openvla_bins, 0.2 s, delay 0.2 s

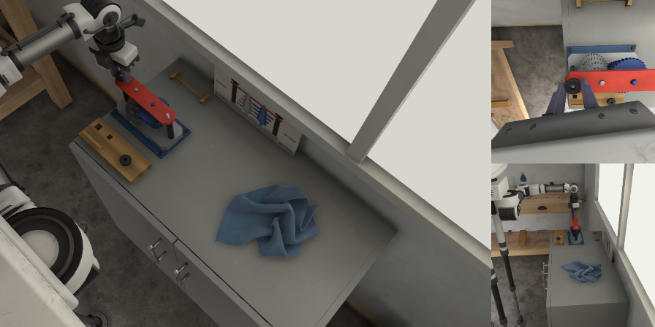R -317 -226 1129, -7 43 90, 86 48 -17, 28. Base. Camera 1081, 7 -44 -90

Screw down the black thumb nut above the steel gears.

128 128 128 128 128 128 99 128 128 128
